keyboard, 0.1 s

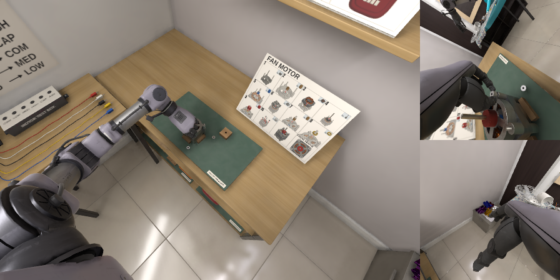R 430 587 -134, 12 94 32, 94 0 -35, 96, tips 15 -12 123, 26 105 124, 5 106 125, -16 106 122, -40 102 103. L -76 728 406, 35 92 15, -66 13 74, 1, tips 14 -36 123, 22 -59 125, 5 -45 63, -12 -42 56, -28 -39 51. Base. Head 43 63. Camera 833, 0 89 45, 100 0 0

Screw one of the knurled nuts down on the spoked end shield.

L> x1 thumb -2 9 4 index 0 -8 4
